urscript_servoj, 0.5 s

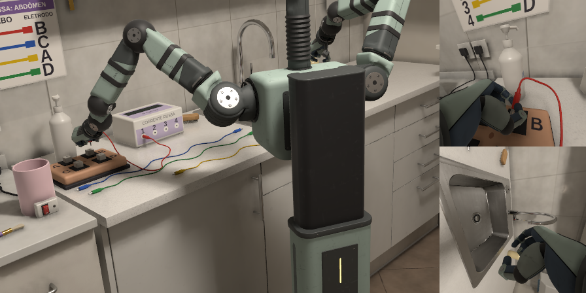R joints 170 32 16 117 33 0 -68, 527 -303 223, 32 -49 -81, 85 53 1, 12, tips 14 22 91, 15 57 91, 5 36 62, -9 33 55. L joints 147 33 -56 108 -42 22 20, 452 566 82, 61 -25 -75, -47 -88 -10, 0, tips 21 -29 89, 16 -45 92, 5 -38 53, -8 -37 47. Torso joints 722. Base. Camera -1279 608 614, 91 -25 -33, -29 -95 -8
servoj([2.9595, 0.5522, 0.2758, 2.0439, 0.5749, -0.0007, -1.1784]) # right
rq_move(217) # right
set_thumb([0.014, 0.022, 0.091]) # right
set_index([0.015, 0.057, 0.091]) # right
set_middle([0.005, 0.036, 0.062]) # right
set_ring([-0.009, 0.033, 0.055]) # right
servoj([2.5656, 0.5786, -0.9789, 1.8791, -0.7370, 0.3902, 0.3472]) # left
rq_move(255) # left
set_thumb([0.021, -0.029, 0.089]) # left
set_index([0.016, -0.045, 0.092]) # left
set_middle([0.005, -0.038, 0.053]) # left
set_ring([-0.008, -0.037, 0.047]) # left
set_torso([0.722])
set_base([0.000, 0.000, 0.0000])

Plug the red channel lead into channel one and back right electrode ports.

servoj([2.9601, 0.5532, 0.2752, 2.0450, 0.5748, 0.0000, -1.1785]) # right
rq_move(215) # right
set_thumb([0.015, 0.021, 0.090]) # right
set_index([0.015, 0.056, 0.091]) # right
set_middle([0.006, 0.036, 0.062]) # right
servoj([2.5936, 0.5951, -1.0477, 1.8393, -0.9815, 0.2696, -0.0142]) # left
set_thumb([0.017, -0.035, 0.086]) # left
set_index([0.018, -0.036, 0.086]) # left
set_middle([0.005, -0.038, 0.052]) # left
set_ring([-0.008, -0.037, 0.046]) # left
set_base([0.000, 0.000, 0.0001])
